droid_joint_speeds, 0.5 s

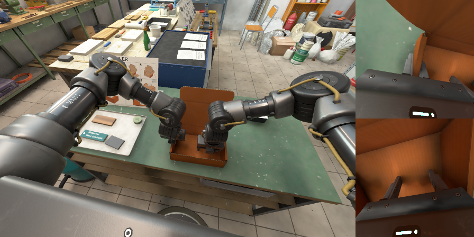R joints 89 5 -118 104 -64 -18 5, 462 -60 16, 18 1 -98, 5 -100 0, 70. L joints 87 11 -117 111 -69 -34 12, 492 108 26, 39 2 -92, 5 -100 0, 10. Torso joints 760. Base. Head 12 50. Camera 120 15 632, 63 13 -76, 21 -98 0

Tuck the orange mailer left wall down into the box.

[0.02, 0.00, 0.01, 0.04, -0.02, -0.01, 0.04, 0.36, 0.01, -0.01, 0.01, 0.03, -0.03, 0.00, 0.05, 0.91, 0.002, 0.000, 0.000, 0.000, 0.00, 0.00]
